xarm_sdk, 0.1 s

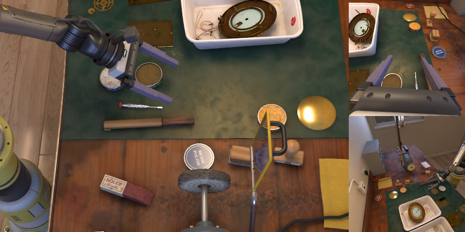R 447 108 68, 77 -10 -64, -14 -99 0, 80. Camera 515 -478 1146, -5 42 -91, 100 1 -5
arm.set_servo_cartesian([446.7, 108.5, 68.0, -179.8, -50.6, -8.0])
arm.set_gripper_position(850)

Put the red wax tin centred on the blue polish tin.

arm.set_servo_cartesian([499.7, 93.1, 70.1, -179.9, -51.5, -8.5])
